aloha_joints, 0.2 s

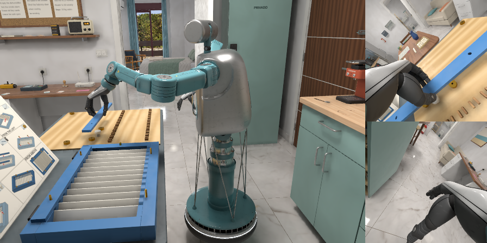R joints 27 111 -79 143 -10 -32 102, 262 -395 795, -8 0 -100, 100 0 -8, 96, tips 15 -12 123, 21 106 124, 4 106 125. L joints 96 67 -77 104 62 -74 50, 572 366 990, 1 0 -100, -98 -19 -1, 29, tips 15 -25 125, 22 -68 126, 4 -69 125. Torso joints 247. Base. Camera 20 1445 1340, 14 -93 -33, -99 -14 -2
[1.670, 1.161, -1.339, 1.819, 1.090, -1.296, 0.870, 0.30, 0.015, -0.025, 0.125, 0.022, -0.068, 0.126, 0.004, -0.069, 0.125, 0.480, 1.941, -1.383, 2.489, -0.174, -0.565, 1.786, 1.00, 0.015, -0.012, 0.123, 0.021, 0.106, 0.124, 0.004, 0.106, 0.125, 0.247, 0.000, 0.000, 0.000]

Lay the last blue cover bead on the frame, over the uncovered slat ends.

[1.645, 1.325, -1.313, 1.887, 1.145, -1.262, 0.801, 0.14, 0.017, -0.044, 0.119, 0.021, -0.056, 0.122, 0.004, -0.062, 0.123, 0.479, 1.941, -1.382, 2.490, -0.173, -0.566, 1.784, 1.00, 0.015, -0.012, 0.123, 0.021, 0.106, 0.124, 0.004, 0.106, 0.125, 0.247, 0.000, 0.000, 0.000]
